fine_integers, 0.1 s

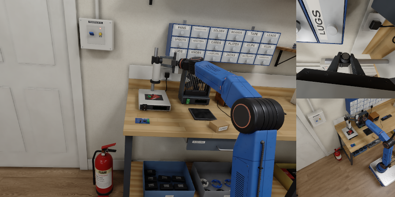R 523 -930 274, 61 -78 -10, 0 13 -99, 39. Camera 710 260 508, -9 -91 -40, -99 6 8
52304,-92982,27437,-5815,19446,-17020,3853

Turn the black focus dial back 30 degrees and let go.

52325,-93056,27480,-5346,20273,-15707,1989
